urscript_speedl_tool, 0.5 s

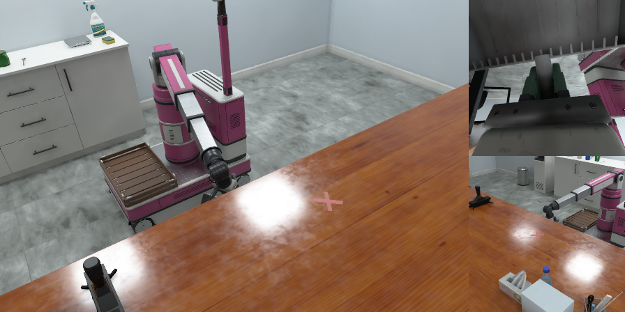R -91 1115 1303, 17 94 30, -87 -1 49, 22. Camera 1703, -4 57 82, 100 6 0

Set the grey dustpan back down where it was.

speedl(in_tool([0.004, 0.080, -0.204, 0.09, 0.52, 0.45]), a=5)
rq_move(255)
